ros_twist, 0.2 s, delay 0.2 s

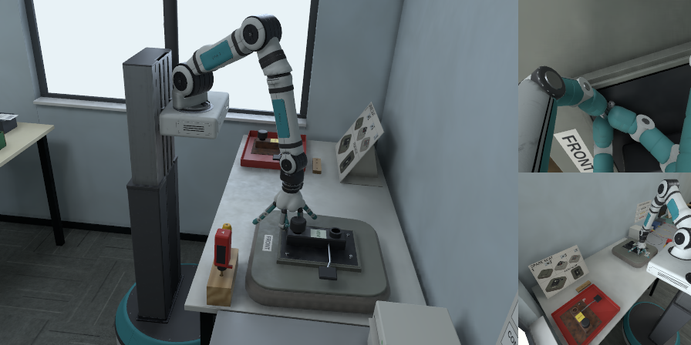R 435 -250 87, 0 0 -100, 28 -96 0, 7, tips 0 -11 133, 109 -35 133, 6 9 133, -9 10 133, -105 -34 136. Base. Camera 393 -1548 948, -4 89 -45, 100 8 5

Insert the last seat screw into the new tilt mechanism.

twist: {linear: {x: -0.007, y: -0.005, z: -0.002}, angular: {x: 0.00, y: 0.00, z: 0.00}}
gripper: {position: 0.004}
thumb: {thumb_x: 0.000, thumb_y: 0.000, thumb_z: 0.000}
index: {index_x: 0.000, index_y: 0.000, index_z: 0.000}
middle: {middle_x: 0.000, middle_y: 0.000, middle_z: 0.000}
ring: {ring_x: 0.000, ring_y: 0.000, ring_z: 0.000}
little: {little_x: 0.000, little_y: 0.000, little_z: 0.000}
cmd_vel: {linear: {x: 0.000, y: 0.000}, angular: {z: 0.00}}
